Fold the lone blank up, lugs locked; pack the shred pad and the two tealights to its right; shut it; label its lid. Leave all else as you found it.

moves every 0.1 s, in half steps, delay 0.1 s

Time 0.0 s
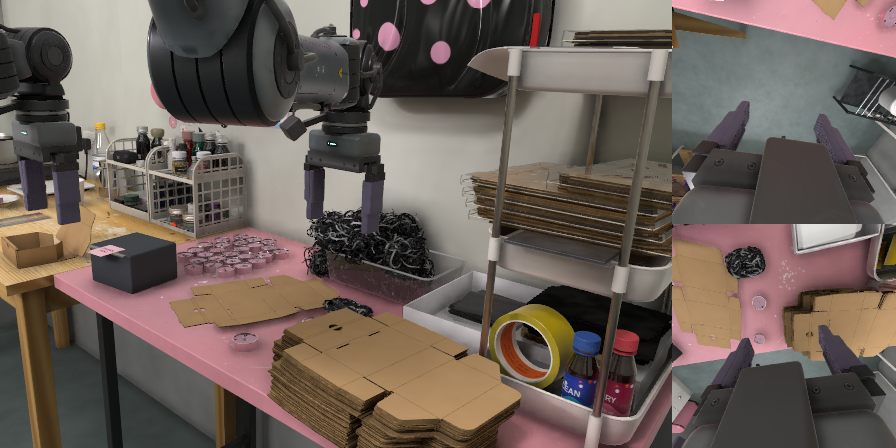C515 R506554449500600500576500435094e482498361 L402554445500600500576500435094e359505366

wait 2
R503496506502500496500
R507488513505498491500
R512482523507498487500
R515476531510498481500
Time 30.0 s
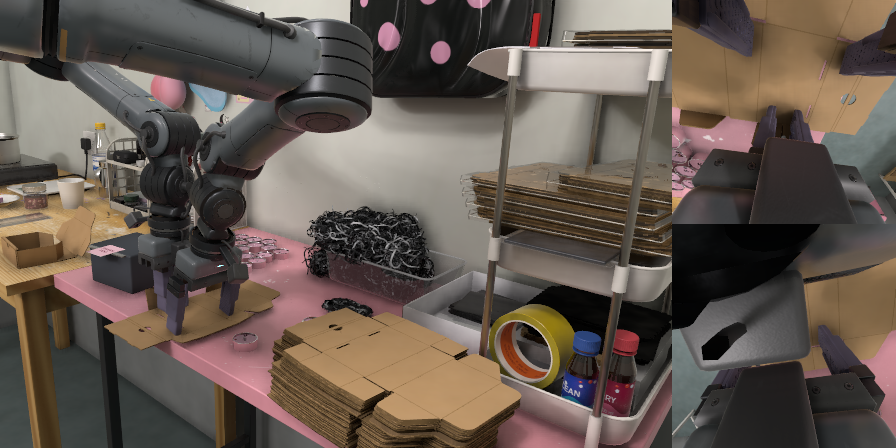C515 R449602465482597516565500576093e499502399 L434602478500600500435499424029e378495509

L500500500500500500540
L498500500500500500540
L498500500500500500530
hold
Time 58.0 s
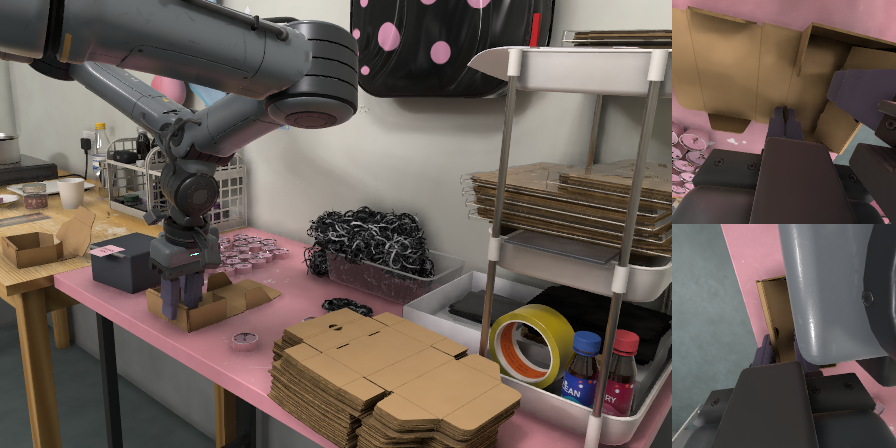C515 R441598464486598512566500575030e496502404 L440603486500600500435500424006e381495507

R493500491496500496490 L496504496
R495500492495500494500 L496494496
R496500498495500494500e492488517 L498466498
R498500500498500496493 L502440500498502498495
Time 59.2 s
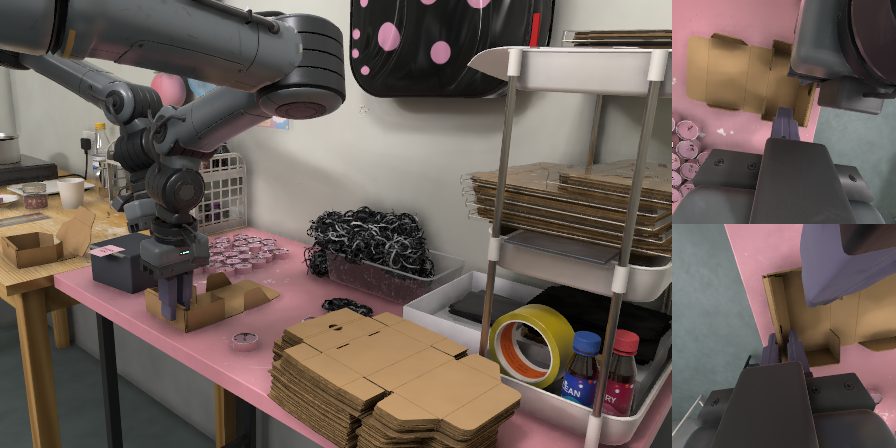C515 R440598462494600508566498575015e492500410 L433588478527593476434500425000e353491520

L483518466
L495516488498500498500
L502512502
R498500500 L503510506
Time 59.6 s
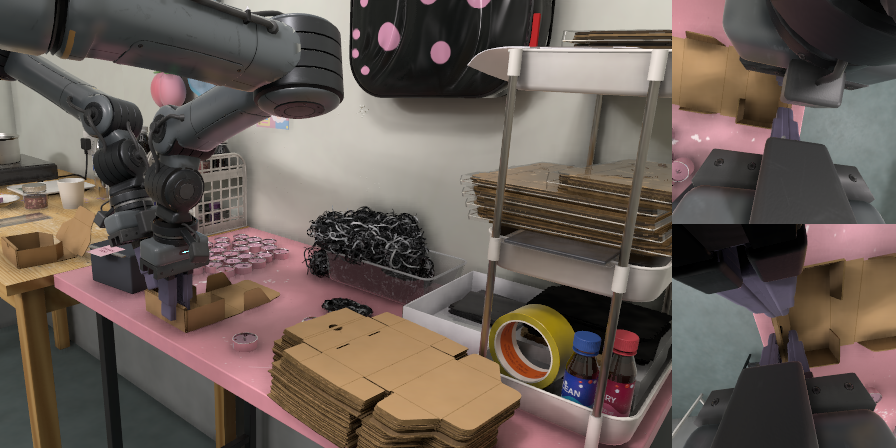C515 R440598462495600507566498575015e492500411 L429591472531591472434500425000e346496521

hold
L498506502
R500500500500500500485
hold
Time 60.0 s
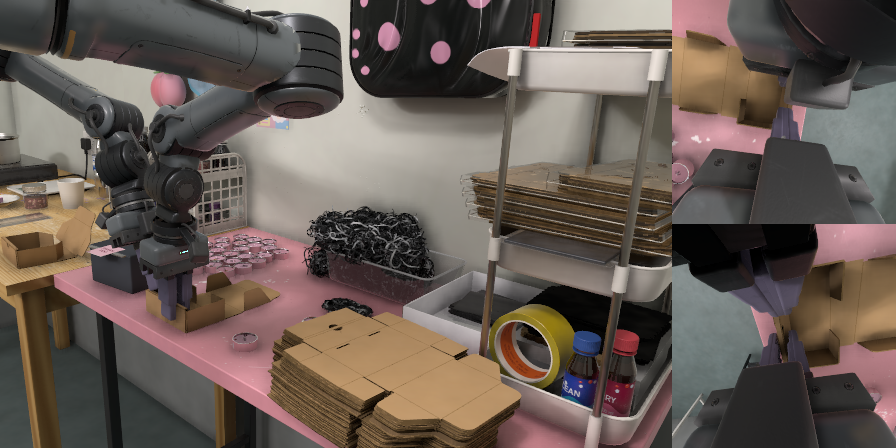C515 R440598462495600507566498575015e492500411 L430592473532591472434499425000e346497521

hold
hold
hold
hold
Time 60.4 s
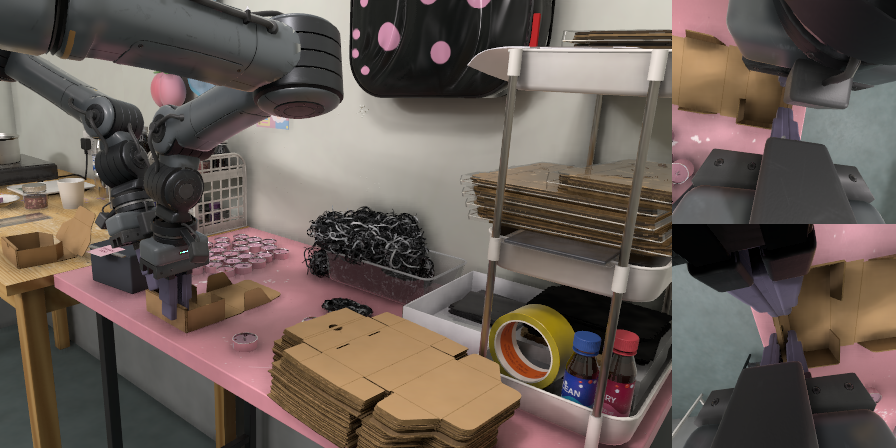C515 R440598462495600507566498575012e492500411 L430592473532591472434499425000e346497521

R500500500500500500507
hold
hold
hold
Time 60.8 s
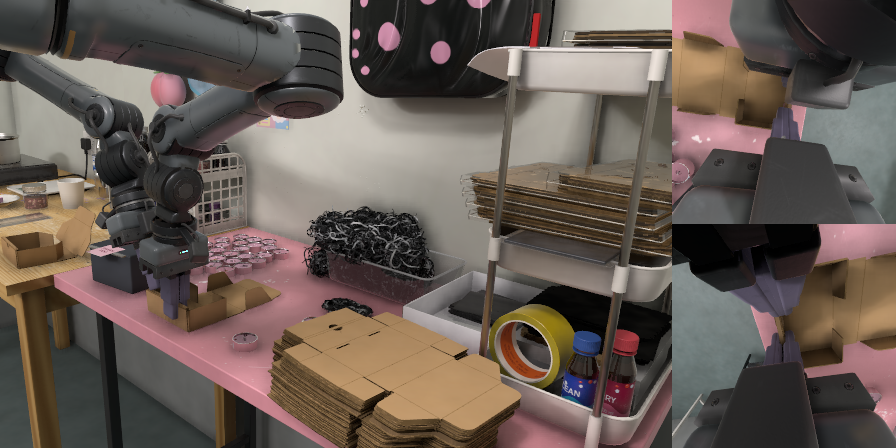C515 R440598462495600507566498575006e492500411 L430591473532591472434499425000e346497521

R500500500
hold
hold
hold
hold
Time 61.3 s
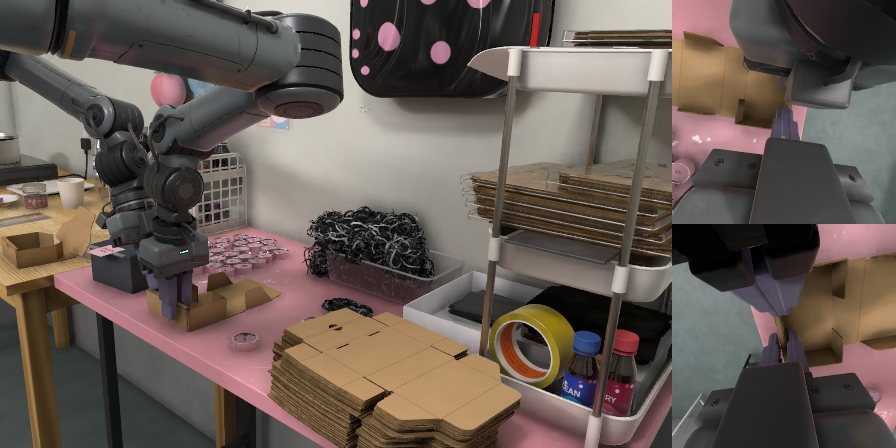C515 R440598462495600507566498575018e492500411 L430591473532591472434500425000e346497521

hold
hold
L498510500
hold
L496512498
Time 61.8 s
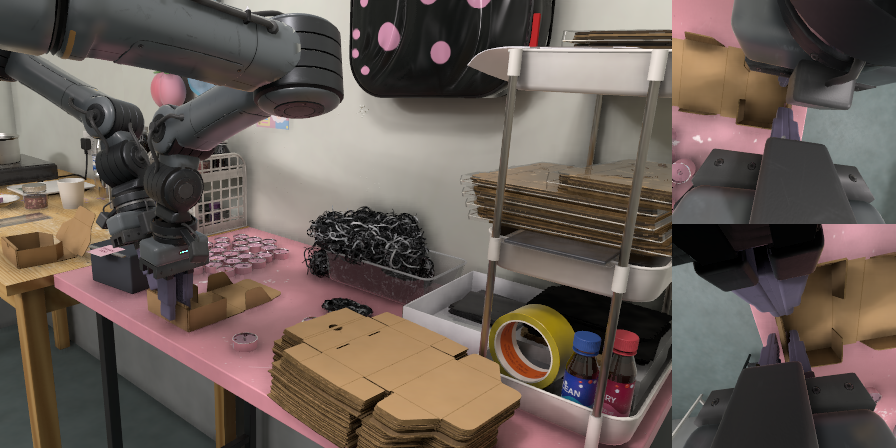C515 R440598463495600507566498575018e492500411 L430591473532591472434500425000e346497521

hold
hold
L496502498
L494492501
L485482509
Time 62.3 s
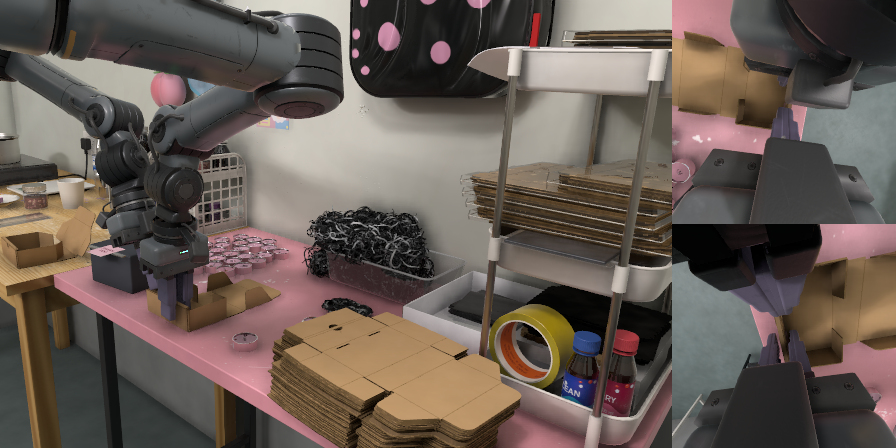C515 R440598462495600507566498575018e492500411 L430591473531591472434500425000e346497521

R500496500 L476474518
R500474500 L474476521507500505500
R502450500500500500540 L478480518511500513540
R518442504500500500540 L486478517513500515540
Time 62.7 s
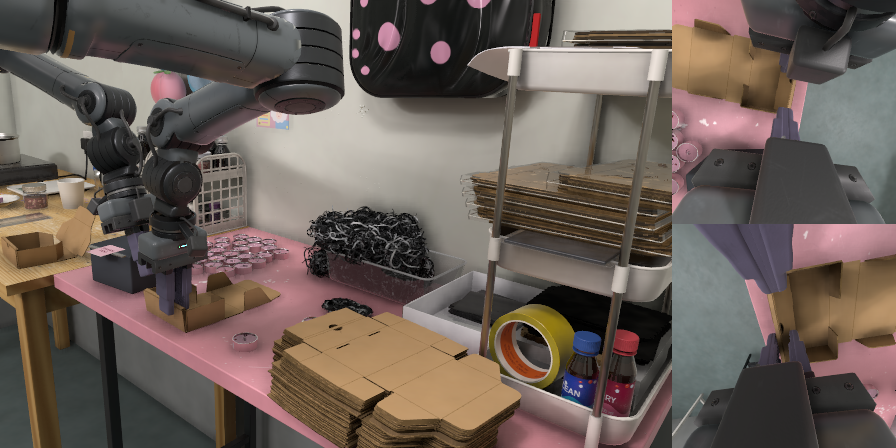C515 R439593462495600508566498575018e493497410 L424586477527593476434500425000e343492522

R539450510498500498540 L485478515514500517540e532464497
R566470518498500498540 L485478515514500517540e536462497
R589488526498500498540 L491476515513500515540
R599498525496498498527 L493474513511500515540
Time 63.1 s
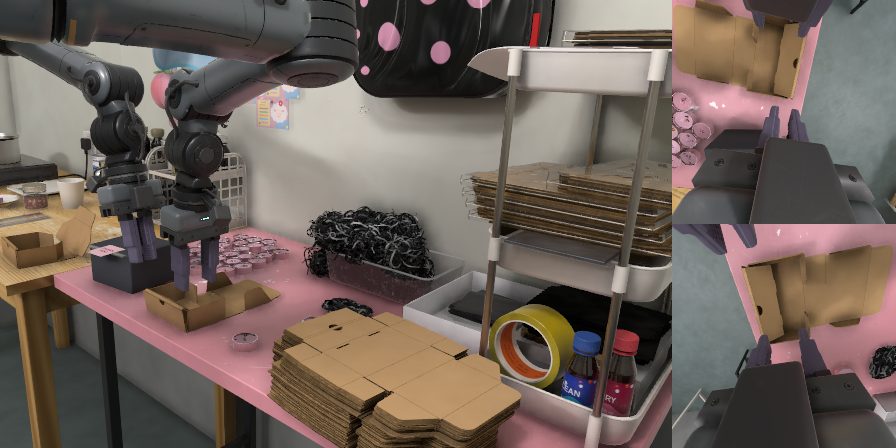C515 R450586465496600507566498575049e495492408 L421582480518597485434500424023e348485522

R599496529496498498500e507480491 L495468513514502517540
R601500528 L496470517514500517540
R601498528498500496500 L494472521513500515535
R599500525 L483476530511500513500
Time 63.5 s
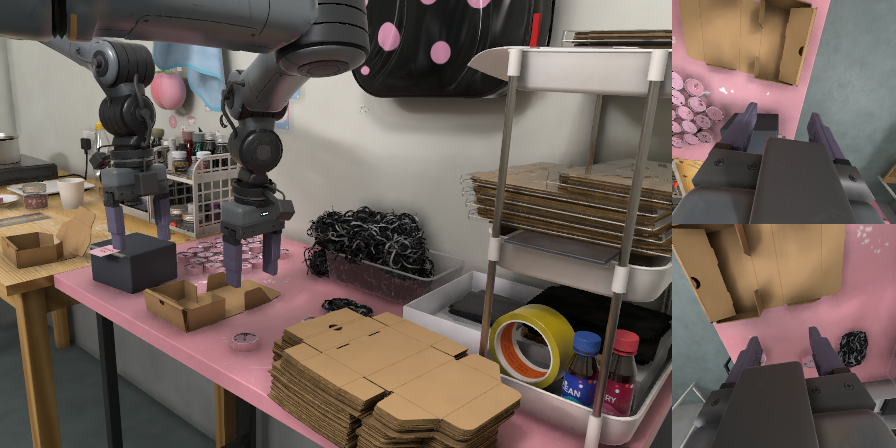C515 R473585471497600504565499576068e498489405 L420575483506600494434500425081e355478520

R597498527498498498500 L474480543509500511500
R601498528498498496500 L469488549505498508500
R599498529498500496500 L469496549
R597498527498500496500 L467500549
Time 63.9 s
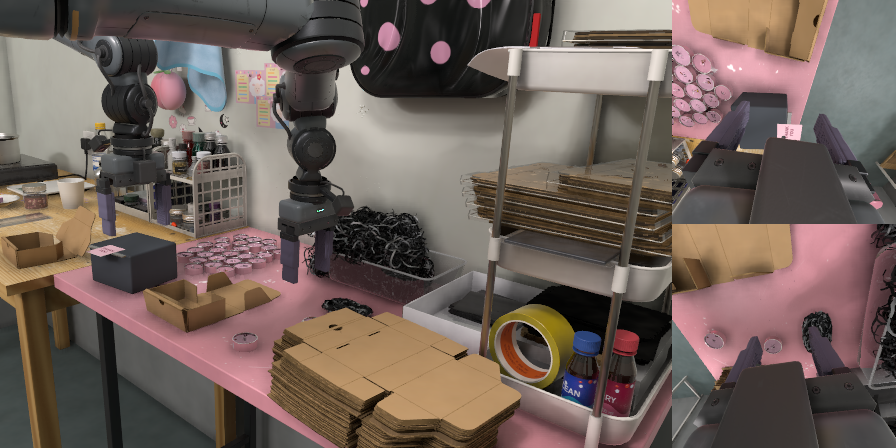C515 R494585477499600502564500576068e496488407 L415571492499600500435500424094e354474519

R593498525498500496500 L470502545
R558498517 L483500528500498500500
R521500506
hold
